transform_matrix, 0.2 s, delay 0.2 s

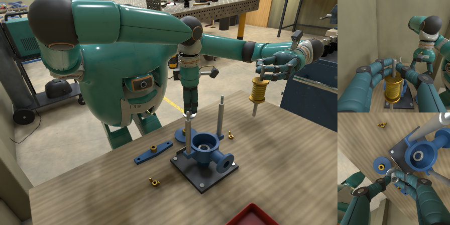R 391 39 173, 0 1 -100, 82 -57 0, 9, tips 0 -14 145, 12 11 147, -12 13 147. L 531 185 298, -1 -100 -1, -100 1 1, 5, tips 0 12 145, 12 -10 146, -12 -10 147. Base. Camera 822 -314 536, -70 44 -56, 57 82 -6
right matrix: 0.567 0.824 0.003 0.391 0.824 -0.567 0.007 0.039 0.007 -0.002 -1.000 0.173; gripper: 0.009; thumb: 0.000 -0.014 0.145; index: 0.012 0.011 0.147; middle: -0.012 0.013 0.147
left matrix: 0.006 -1.000 -0.007 0.531 -0.007 0.007 -1.000 0.185 1.000 0.006 -0.007 0.298; gripper: 0.005; thumb: 0.000 0.012 0.145; index: 0.012 -0.010 0.146; middle: -0.012 -0.010 0.147
base: 0.000 0.000 0.000

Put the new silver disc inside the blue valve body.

right matrix: 0.568 0.823 -0.002 0.475 0.823 -0.568 0.001 0.019 0.000 -0.002 -1.000 0.166; gripper: 0.000; thumb: 0.000 -0.006 0.142; index: 0.012 0.005 0.145; middle: -0.012 0.006 0.144
left matrix: 0.007 -1.000 -0.005 0.531 -0.006 0.005 -1.000 0.185 1.000 0.007 -0.006 0.298; gripper: 0.000; thumb: 0.000 0.002 0.141; index: 0.012 -0.002 0.143; middle: -0.012 -0.001 0.143
